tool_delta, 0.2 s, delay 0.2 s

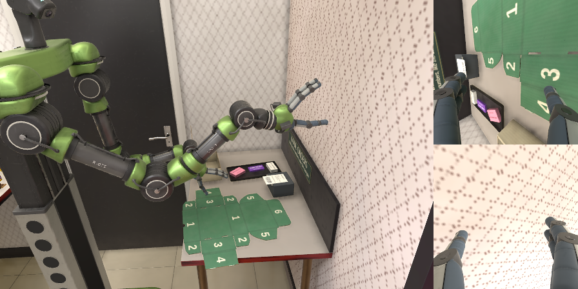R 292 304 836, 94 -34 2, -33 -92 -20, 126, tips 0 -75 146, 12 74 147, -12 74 147. L -61 839 1221, 69 72 1, -72 69 -1, 126, tips 0 75 145, 12 -74 147, -12 -74 147. Base. Camera 1797, -3 45 89, 100 6 0

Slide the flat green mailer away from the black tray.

R482364440536495497500t500500500i500500500m500500500 L477458549494501499500 B500500500
